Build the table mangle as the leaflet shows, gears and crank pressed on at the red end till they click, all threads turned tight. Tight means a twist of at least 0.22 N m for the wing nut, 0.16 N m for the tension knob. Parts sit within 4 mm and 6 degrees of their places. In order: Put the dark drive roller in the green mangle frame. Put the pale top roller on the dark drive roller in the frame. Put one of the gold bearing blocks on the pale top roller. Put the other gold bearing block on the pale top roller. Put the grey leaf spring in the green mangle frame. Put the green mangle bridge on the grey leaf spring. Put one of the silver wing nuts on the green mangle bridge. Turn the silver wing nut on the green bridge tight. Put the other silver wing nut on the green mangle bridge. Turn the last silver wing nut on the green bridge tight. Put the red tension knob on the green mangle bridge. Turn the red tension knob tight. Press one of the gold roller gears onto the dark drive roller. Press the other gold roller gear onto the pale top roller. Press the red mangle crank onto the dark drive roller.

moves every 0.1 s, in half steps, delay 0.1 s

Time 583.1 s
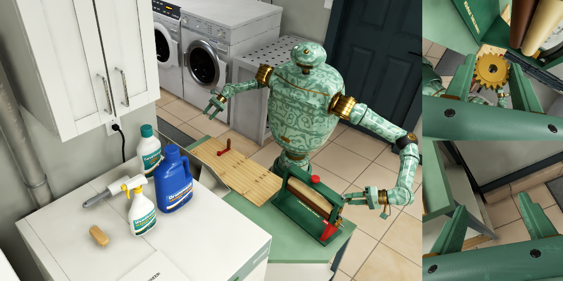C538 R494810705436565458445500584062e597766751 L657792508413540528456411491040e725744558

L509488398514480494500
L496488419512480489500
L489490434512480487500
L484490436514478483500
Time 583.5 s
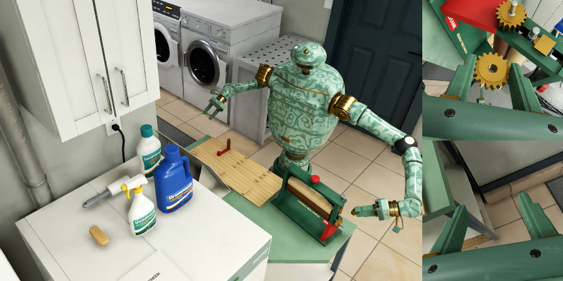C538 R493810705436565458445500584062e597766751 L657790491412543520453415476040e716739546

L464490432514476475500
L447492433516474469500
L442492451513478473500
L448494473509484478500
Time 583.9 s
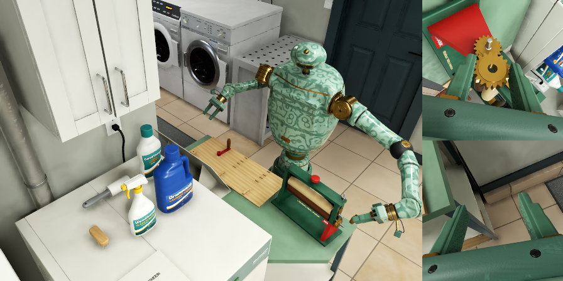C538 R494810705436565459445500584062e597766751 L650788479417555512445427460040e711742542

L464496495504490487500
L479496506
L491498508
L497498503500500500500
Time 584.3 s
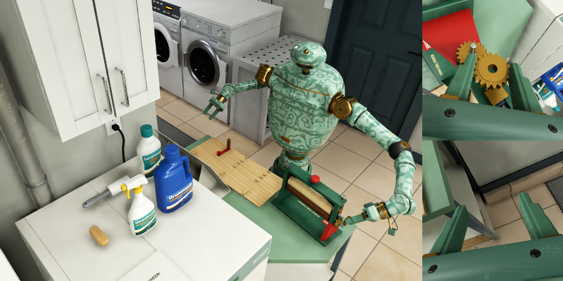C538 R494810705436565458445500584062e597766751 L643788478422561509442432455040e709742541

hold
hold
hold
hold
L502498501
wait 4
L497498503497500501500
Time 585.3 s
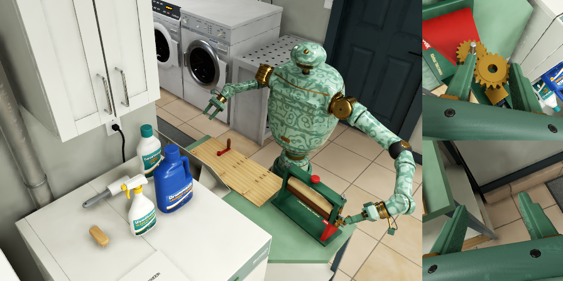C538 R494810705436565458445500584062e597766751 L643788478422561509442433455040e710741541

L496498507494502505500
L493500508494502506500
L493498508494502506500
L493498510
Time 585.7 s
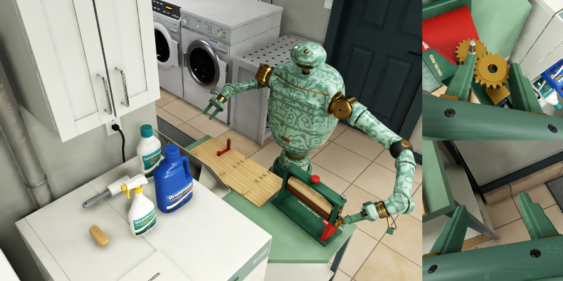C538 R494810705436565458445500584062e597766751 L642788480420559508443429457040e711741542

L493498510
L493500510
L493498508499500502500
L495500509
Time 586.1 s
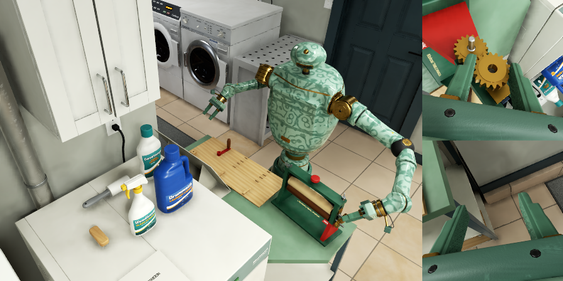C538 R494810705436565458445500584062e597766751 L640788481419559508444428459040e712739543

L495498509
L495498511
L495498511
L496498507
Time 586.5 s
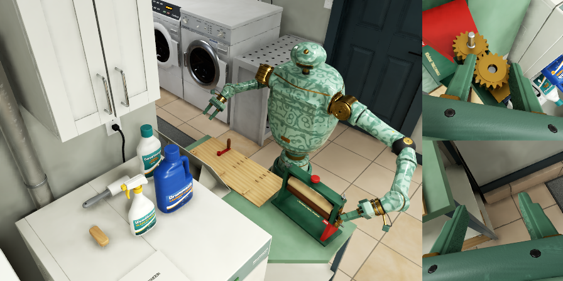C538 R494810705436565458445500584062e597766751 L639788483419558507445428459040e713738543

L499498504
hold
hold
L496500505
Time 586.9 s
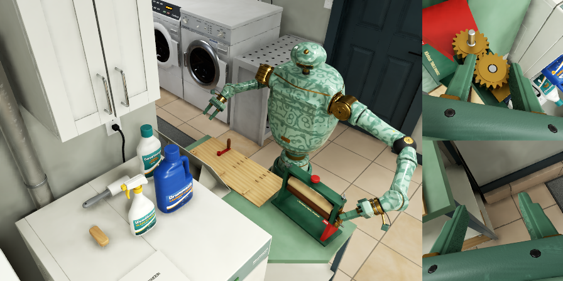C538 R494810705436565459445500584062e597766751 L639788483419558507445428459040e714737543

L493500510
L490500514
L490502514
L489502515
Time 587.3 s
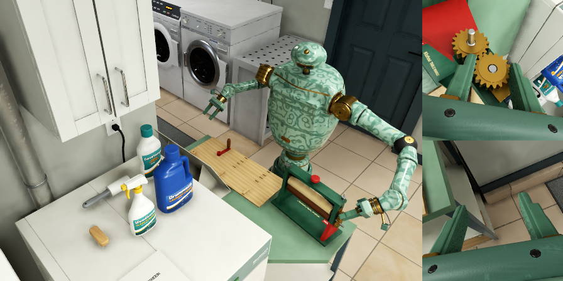C538 R494810705436565458445500584062e597766751 L638788484419558506445428459040e714736543

L486502517
L486502519
L486504519
L485504521
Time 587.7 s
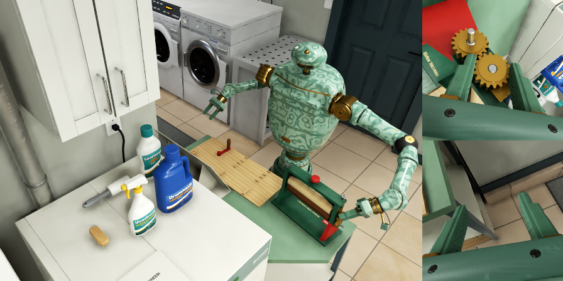C538 R494810705436565459445500584062e597766751 L638788484419558505445427459040e714735543

L483504520
hold
hold
L485504521
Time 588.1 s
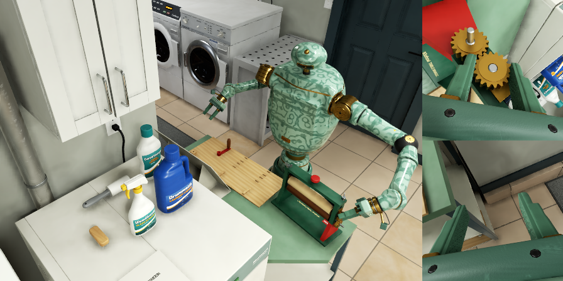C538 R494810705436565459445500584062e597766751 L638788484419559505445428459040e714735543

hold
L483504522
hold
hold
L494502513
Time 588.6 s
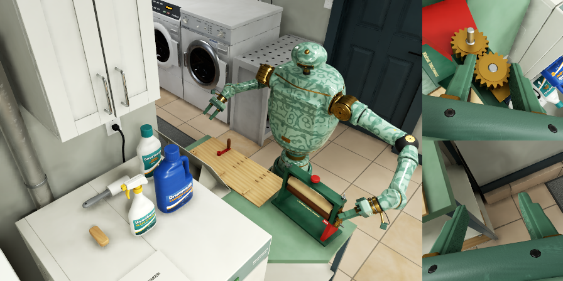C538 R494809705436565459445500584062e597766751 L638788484419559505445428459040e714734543

L501500504
L504498499
L508498496
hold
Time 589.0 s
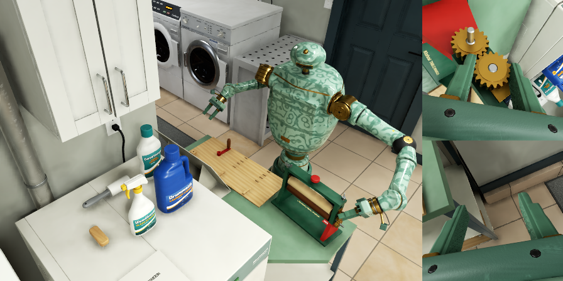C538 R493810706436565459446500584062e597766751 L638788484419558507444428459040e713737543

hold
hold
L502498501500500500500 B500500500
hold
hold
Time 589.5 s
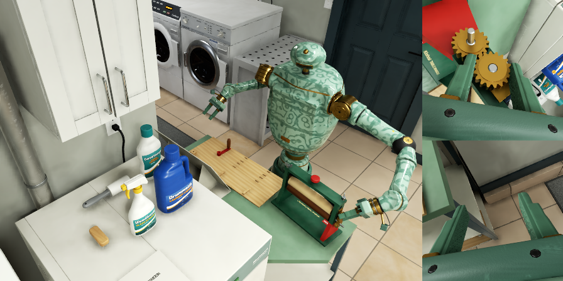C538 R494810705436565459446500584062e597766751 L638788484419558507445428459040e713737543

hold
L502500501500500500515
hold
hold
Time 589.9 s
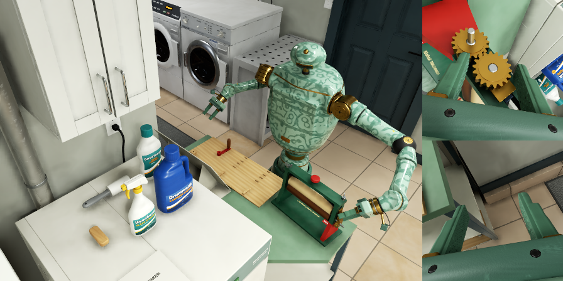C538 R494810705436565459446500584062e597766751 L638788484419558507445428459055e713737543

hold
L503498497
L515494492
L526486485498502499500
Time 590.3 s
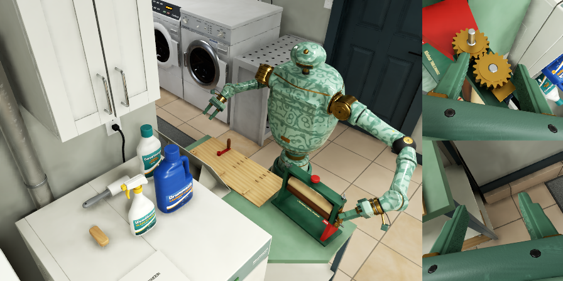C538 R494810705436565459446500584062e597766751 L640787483419558507445428459055e713737543

L530476478496504501500
L523462474489508503500
L511444472479516506500
L494428471472524508484
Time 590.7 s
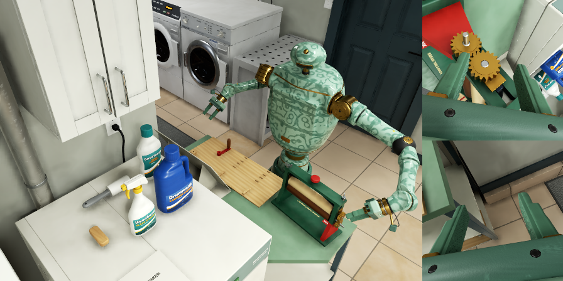C538 R494810705436565459446500584062e597766751 L644780478418557508444424469055e712737542

L476418476465530512500
L462412480459534512500
L457414484456534514500
L451420495456536514500
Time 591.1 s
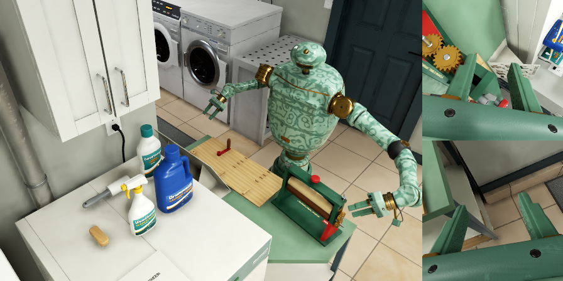C538 R494810705436565459446500584062e597766751 L638762474416553512447415504039e704739537

L447436515459540512500
L443452535464542510500
L439470556466546508500
L434482572469548507500
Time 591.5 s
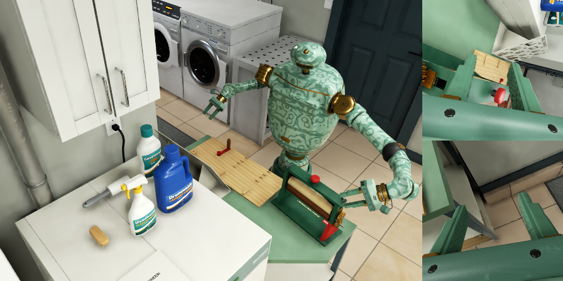C538 R494810705436565459446500584062e597766751 L626752480417552523461418542039e698739533

L431490581470550508500
L432492584472550508500
L432496584472550508500
L435494582472550510500
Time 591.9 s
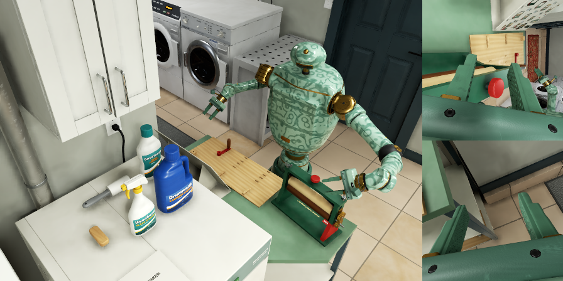C538 R494810705436565459446500584062e597766751 L612750497426555539485429569039e693741531

L435494582471550512500
L435494580471550512500
L436494579472550514500
L438494579472550514500
